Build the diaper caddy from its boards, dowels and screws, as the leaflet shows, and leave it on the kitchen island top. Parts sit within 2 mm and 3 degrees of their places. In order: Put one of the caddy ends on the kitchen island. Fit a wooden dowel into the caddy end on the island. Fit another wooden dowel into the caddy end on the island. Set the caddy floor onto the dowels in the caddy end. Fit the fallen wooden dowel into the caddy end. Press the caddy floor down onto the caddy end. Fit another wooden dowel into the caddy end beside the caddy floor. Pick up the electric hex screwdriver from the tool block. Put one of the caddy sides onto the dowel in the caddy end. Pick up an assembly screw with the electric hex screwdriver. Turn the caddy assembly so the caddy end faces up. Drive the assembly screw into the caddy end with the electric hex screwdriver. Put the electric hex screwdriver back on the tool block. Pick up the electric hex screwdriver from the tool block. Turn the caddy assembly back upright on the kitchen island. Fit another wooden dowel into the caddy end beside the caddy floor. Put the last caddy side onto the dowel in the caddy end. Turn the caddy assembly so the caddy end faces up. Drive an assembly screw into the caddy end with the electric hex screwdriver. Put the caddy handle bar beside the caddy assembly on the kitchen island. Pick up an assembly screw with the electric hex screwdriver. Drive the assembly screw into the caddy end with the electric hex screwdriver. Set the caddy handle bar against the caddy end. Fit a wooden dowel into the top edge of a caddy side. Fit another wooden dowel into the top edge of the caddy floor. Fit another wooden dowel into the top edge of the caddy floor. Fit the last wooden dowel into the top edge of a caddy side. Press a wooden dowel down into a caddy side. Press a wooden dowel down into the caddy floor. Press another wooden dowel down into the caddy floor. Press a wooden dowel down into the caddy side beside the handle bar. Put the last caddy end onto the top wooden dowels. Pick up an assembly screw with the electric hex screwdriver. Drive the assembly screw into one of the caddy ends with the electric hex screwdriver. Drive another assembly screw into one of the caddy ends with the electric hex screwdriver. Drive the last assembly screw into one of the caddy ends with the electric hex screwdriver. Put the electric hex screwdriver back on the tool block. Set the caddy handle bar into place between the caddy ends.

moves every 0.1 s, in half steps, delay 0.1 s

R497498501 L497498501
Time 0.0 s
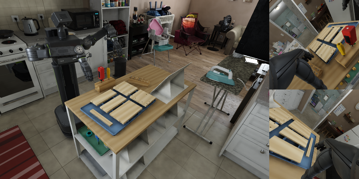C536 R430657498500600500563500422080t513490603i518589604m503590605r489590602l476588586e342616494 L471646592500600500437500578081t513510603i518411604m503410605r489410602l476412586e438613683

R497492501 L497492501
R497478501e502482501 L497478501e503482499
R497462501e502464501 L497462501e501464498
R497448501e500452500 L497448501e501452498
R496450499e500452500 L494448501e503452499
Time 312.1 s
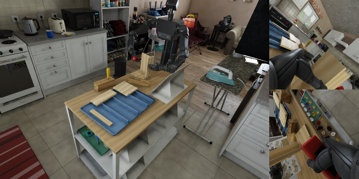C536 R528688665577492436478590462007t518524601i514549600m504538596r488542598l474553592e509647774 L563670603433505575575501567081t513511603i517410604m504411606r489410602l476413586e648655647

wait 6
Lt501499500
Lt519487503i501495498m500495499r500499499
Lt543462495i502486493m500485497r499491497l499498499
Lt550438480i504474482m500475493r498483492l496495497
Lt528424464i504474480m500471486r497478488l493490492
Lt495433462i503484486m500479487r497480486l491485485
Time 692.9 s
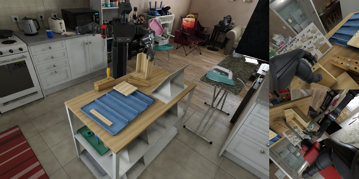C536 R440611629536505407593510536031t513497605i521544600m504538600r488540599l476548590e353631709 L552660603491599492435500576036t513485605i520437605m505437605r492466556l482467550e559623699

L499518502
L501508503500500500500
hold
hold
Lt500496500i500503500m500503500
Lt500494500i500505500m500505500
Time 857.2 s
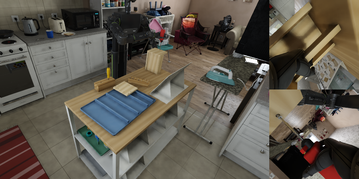C536 R594620671598503482517509598030t512499606i522545600m504538600r488540599l476549590e482618621 L596687661569506428572488568000t505458598i517465554m505465554r493469552l478414586e570654777

Li501500499m499502500r498498496l502510505
Li501500500m498503501r496497495
Lm498503501r496497494l502511504
R498500499 Li501500498r496498492l502509503
R498504499 Li500501496m500501498r498498491l501502501
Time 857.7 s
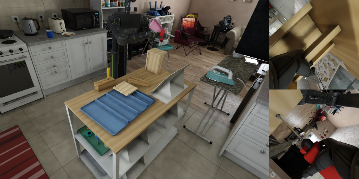C536 R594620671598503481518509598030t512499606i522545600m504538600r488540599l476549590e482619621 L596687662569507428572488568000t504458598i518464555m503468555r490469553l480428592e570654777

R497508501501502498500 Li499501495m501499497r500498490l500493498
R497512501
R498516499501502496500 L496500499499500497500
R499518497 L496500499501502498500i500500499m501499499r503499496l500494497
R499520497 L494500498501504498500m501498499r504498495l499493497
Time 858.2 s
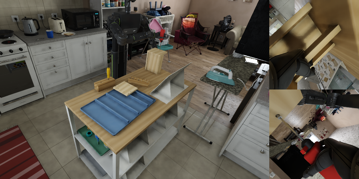C536 R594620672598502482518509598030t510499606i522545600m504538600r488540599l475549590e482619621 L596687661568506427573487567000t504458598i517465554m504467554r490469552l479422590e571653777

R501522496 L495502497500504500500i500499498m501497499r504497493l499492496
L496502495500504500500i500500495r504498491l499492496
R502524494 L498502496500504500500i499500493m500498496r503498490l500497498
Li499500492m500498495r501499490l501500500
R502526497
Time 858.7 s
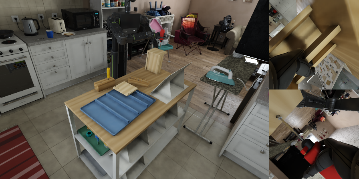C536 R594621672599503484516509598030t510499606i522545600m504538600r488540599l475549590e482617621 L595687661563506423577487562000t505458598i517464555m505465555r494469553l478416588e577650776

R502526497
R502526497 Li500501498m500501498r497499495l501504502
R503526495 Li500501497m499502498r495498493l501507503
R503526495 Li501501496m499502497r495499492l502510504
R503528495 Li501501494m499502495r495499490l502510503
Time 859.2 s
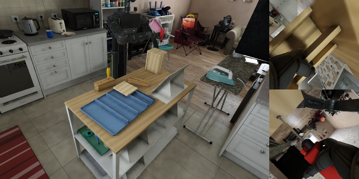C536 R594621672599503484516509598030t509499606i521545600m504538600r488540599l475549590e482617621 L595687661563506422578488562000t504458598i517464556m504466556r491469554l479423591e578649776

Li501500492m499501494r497499490l501506502
Li500500491m500500492r499499490l501500500
R503526495
hold
Li499500497m501499498r503498494l499489496
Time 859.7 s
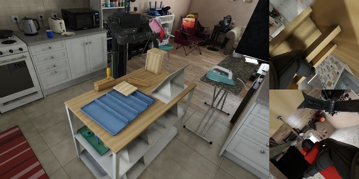C536 R594622672599503484515509598030t509499606i521545600m504538600r488540599l475549590e482617621 L595687661562506422578487561000t504458598i518465555m504467555r489470554l479427592e578649776

Li499499496m501498498r504497493l499486494
Li498499495m501497497r504498491l498487494
Li498499493m501497495r505498490l499490494
Li499499491m501497493l500497498
Lm500498492r502499490l501503501
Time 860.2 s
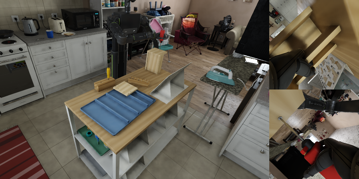C536 R594622672599503484515509598030t510499606i522545600m504538600r488540599l475549590e482617621 L595687661562506422578487561000t505458598i517463556m505465556r494469555l477413586e578649776

hold
hold
hold
hold
R502518497
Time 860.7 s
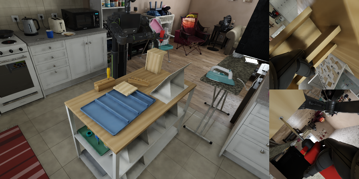C536 R594622672599503485515509599029t510500606i522545600m504539600r487541599l475549590e482617621 L595687661562505422578487561000t505458598i516464556m505466556r494469554l478420589e578649776

hold
hold
hold
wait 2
R503514499501504498500
R502512501500498500500
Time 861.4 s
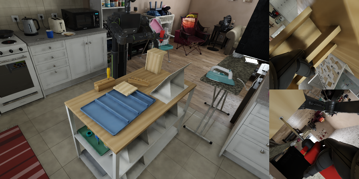C536 R594622672599503486514509599029t510500606i522545600m504539600r487541599l475549590e482616620 L595687661562505422578487561000t505458598i516464556m505466556r494469554l478419589e578649776

R503506502500496500500
R502500501500496500500
R501492498
R501484498
R498472499
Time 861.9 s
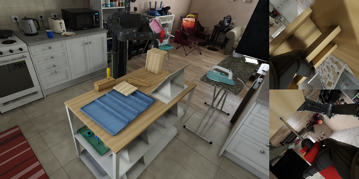C536 R594622672600504491508509599030t512500606i522545600m504538600r488540599l476549590e483608619 L595687661562506422578488561000t504458598i516464556m505466555r494470554l478419589e578649777

R497462501
R496464502
R495474504 Li501501498m500500499r496498495l501501500
Li502501499r495497496l501502501
Li503501498m499501500l501503501
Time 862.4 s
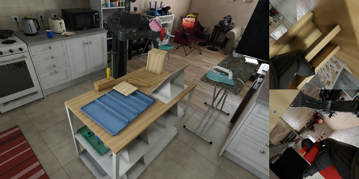C536 R594617672599503490510509599030t512499606i522545600m504538600r488540599l476549590e483608619 L596687661564506424576487563000t504458598i517465555m505466554r492470552l479421590e576651777

R498500499499500502500 Li503501497r496497495l501500500
Li502500496r497497494
Li500500494m500500498r499497493
hold
R494498501500498500500
hold
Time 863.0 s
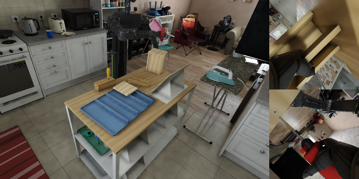C536 R594617672599504490510509599030t512499606i522545600m504538600r488540599l476548590e483607619 L596687661564506424576488563000t504458598i519465554m504467554r489469552l479421590e575651777

hold
R497498501
hold
R498498499
R501494481500504500500
R506488456500506500500
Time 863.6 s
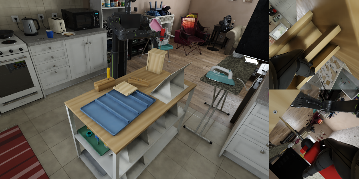C536 R594617672599503490509509599030t512499606i522545600m504538600r488540599l476548590e483606618 L596687661564506424576487563000t504458598i519465554m504467554r489469552l479421590e576651777

R513482421500512500500
R518478396499516502500
R521480381499518502500
R522488377499520502500
R521506381500520500500
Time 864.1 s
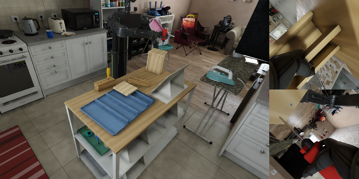C536 R598614653598504481519510598030t512499606i522545600m504538600r488540599l476548590e481595616 L596687661564506424576487563000t504458598i519465554m504467554r489469552l479421590e576651777

R519528392500518500500e506488502
R512564423500512500500
R506596460
R499606487
R497594498
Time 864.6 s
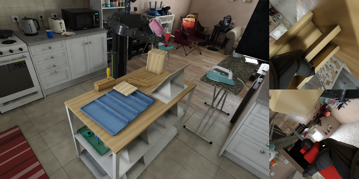C536 R602626635596503472527509596030t512499606i522545600m504538600r488540599l476548590e483601617 L596687661564506424576487563000t504458598i519465554m504467554r489469552l479421590e576651777

R494570501
R496550502
R496528502
hold
hold
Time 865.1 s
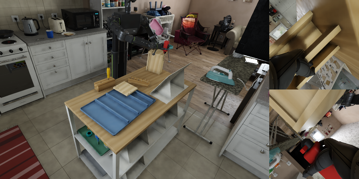C536 R602639634596503472528510596030t512499606i522545600m504538600r488540599l476548590e483609619 L596687661564506424576487563000t504458598i519465554m504467554r489469552l479421590e576651777

hold
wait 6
R493496503
R489496505
R485498507
R484498509
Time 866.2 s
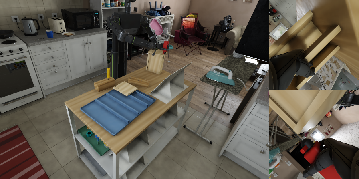C536 R601639635596504472528510596030t512499606i522545600m504538600r488540599l476548590e482609618 L596687661564506424576488563000t504458598i519465554m504467554r489469552l479421590e576651777

R484498506
R483496500
R482498497
R480498501
R479498502
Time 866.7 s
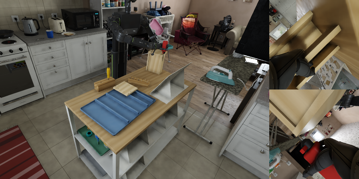C536 R599639635596503472528510596030t512499606i522545600m504538600r488540599l476548590e479611617 L596687661564506424576488563000t504458598i519465554m504467554r489469552l479421590e575651777

R477498501
R477498501 Li497499499m501499499r504498496l500498499
R477498501 Lr504497494l500499500
R499498502500500500500 L497498501500500500500i497499498m501498499r504497493l501500500
R503498502501500503500 Li497499496m501499498r504497491l501504501
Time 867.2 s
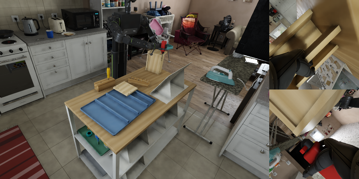C536 R596639635596502472528510595030t512499606i522545600m504538600r488540599l476548590e477612617 L595687661564506423577487563000t504458598i516464555m505466555r492469553l478420590e576651777

R505498503 Li498500494m500499497r503498490l502506502
Li500501493m500499496r501498490l501506502
hold
hold
R496498502501500503500
hold
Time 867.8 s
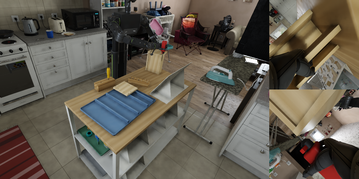C536 R597639635596503472528510595030t512499606i522545600m504538600r488540599l476548590e478611617 L595687661563506423577487562000t505458598i516464554m505466554r494469552l479427592e576650777

hold
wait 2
R491498503
R484498501
R480498501
R477498501 Li502500499m499500500r497499496l499490496
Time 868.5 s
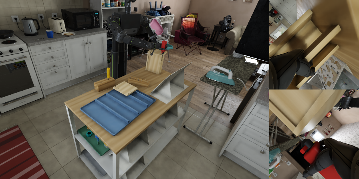C536 R596639635596503472528510596030t512499606i522545600m504538600r488539599l476548590e477611616 L595687661563506423577487562000t505458598i516464554m505466554r494469552l479427592e576651777

R474498502 Li503501499m499501500r495497495l499486494
R473498503 Li504500499l499485493
R476498503 Li503501496r495498493l499490495
R478500504 Li502501494m500500497r497499490l501501501
R481500504 Lt500494497i499501492m501500496r499499490l502507504
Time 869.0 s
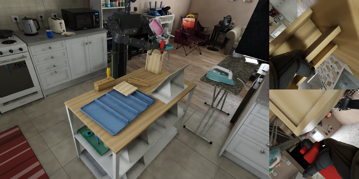C536 R593639634596502472528510595030t512499606i522545600m504538600r488539599l476548590e473612615 L594687661563506423577488562000t504458598i520465556m504466555r489469553l477411585e576651777

hold
hold
hold
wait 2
Li498499498m500500499r504499495
Li497499497r504497493
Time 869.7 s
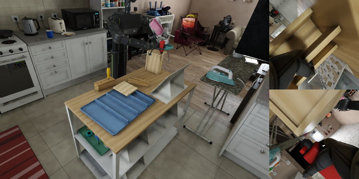C536 R592639634596501472528510595030t512499606i522546600m504538600r488539599l476548590e473613615 L594687661563505422578488562000t504457597i519465555m505466554r489469553l478421590e576650777

Li497498496m500499498r504497492
R491498506 Li497498495m500499497r505498490
Lt500494497i498499493m500499495
Li500499491m500500494r502498490
L505500503502494501500
L505500503502490501500
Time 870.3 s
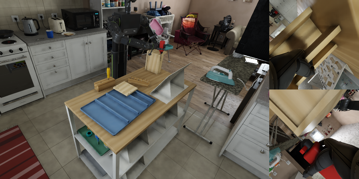C536 R592639634596501472528510595030t512499606i522546600m504538600r488539599l476548590e473613615 L594687661563505422578488562000t504456596i516464555m505466554r495469553l478421590e576650777

L506500502502488501500
L506500502502488501500i502501498m500500499r496498495
L506500502502488501500i503501497r495498494
L506500502502488501500i504501496m500500498r495498493l500498499
L505500503502488501500i504501494m500500496r495499491
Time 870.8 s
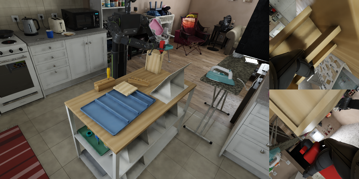C536 R592639634596501472528510595030t512499606i522545600m504538600r488539599l476548590e473613615 L595687661566505425575488565000t504456596i518464556m504466555r491469554l478421590e572653778

Li503501492m500501495r496499490
L506500502502488501500i500500492m501501494r498499490
L506500502
hold
hold
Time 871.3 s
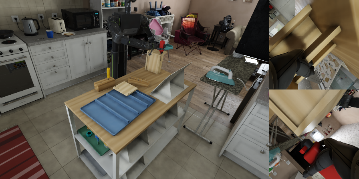C536 R592639634596501472528510595030t512499606i522546600m504538600r488539599l476548590e473613615 L595687662569505428572488568000t504456596i519465555m505466555r489470553l478421590e569655778

hold
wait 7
L506500499502490501500
L507500500502488501500
hold
L506498502503488499500
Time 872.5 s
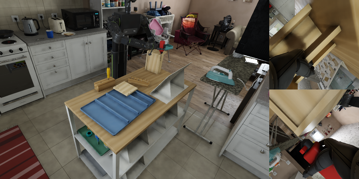C536 R592639634596501472528510595030t512499606i522546600m504538600r488539599l476548590e473613615 L595687662570505429571488569000t504456596i519465555m505466555r489470553l478420590e567656778

L506498502503488499500
L506500502502486501500
L506500502502486501500
L507500500502486501500
L507500500502486501500
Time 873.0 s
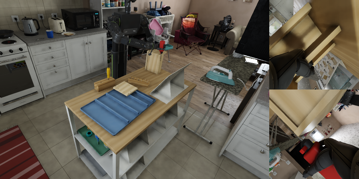C536 R592639634596501472528510595030t512499606i522546600m504538600r488539599l476548590e473613615 L595687663573505432568488572000t504456596i519465555m505466555r489470553l478420590e563658778

hold
L507500500502488501500
hold
hold
hold
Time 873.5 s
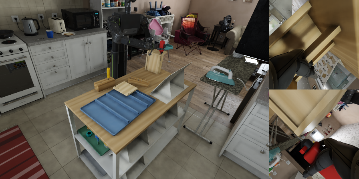C536 R592639634596501472528510595030t512499606i522546600m504538600r488539599l476548590e473613615 L596687663575505434566488574000t504456596i519465555m505466555r489470553l478420589e561659778

hold
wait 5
L504498498502496501500
L502498497502500501500
R492498504 L503498495502504501500
R493498503 L503500495502504501500
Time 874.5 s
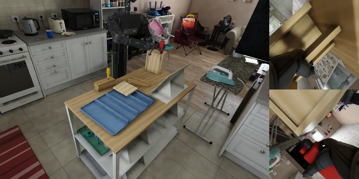C536 R592639634596501472528510595030t512499606i522545600m504538600r488539599l476548590e473613615 L596687662573505432568488572000t504456596i519465555m505466555r489470553l478420589e564658778

L501500496502506501500
R494498501 L501498496503506499500
R497498501 L501498496503508499500
R500498500 L501498496502508501500
R500498500 L499498497502508501500
